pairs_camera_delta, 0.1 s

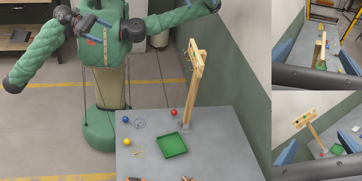R -140 -258 1179, 91 41 -5, -37 77 -52, 94. L 309 -402 1223, 13 91 -39, -99 12 -4, 110. Camera 1279, 2 -72 -70

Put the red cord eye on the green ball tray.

R: position x=+51 y=+10 z=+15 rotation rx=-0.7 ry=-2.7 rz=-0.8 grip=-7 | L: position x=+1 y=+1 z=+0 rotation rx=-0.1 ry=+0.1 rz=+0.0
